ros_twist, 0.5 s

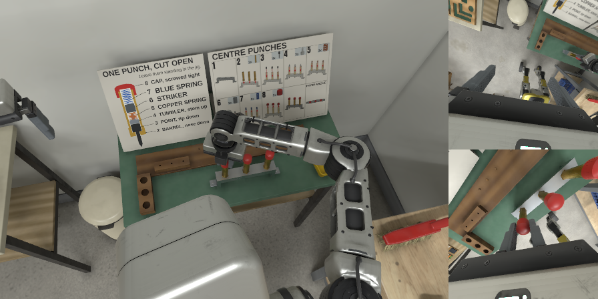R 492 -138 153, 0 0 -100, -57 -82 0, 26. L 472 254 540, 0 0 -100, 0 -100 0, 110. Base. Camera 102 -10 1024, 44 -14 -89, -31 -95 0

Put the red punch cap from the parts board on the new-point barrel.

right_twist: {linear: {x: 0.000, y: 0.001, z: 0.001}, angular: {x: 0.01, y: -0.01, z: -2.04}}
right_gripper: {position: 0.000}
left_twist: {linear: {x: 0.000, y: 0.000, z: 0.000}, angular: {x: 0.00, y: 0.00, z: 0.00}}
left_gripper: {position: 0.110}
cmd_vel: {linear: {x: 0.000, y: 0.000}, angular: {z: 0.000}}
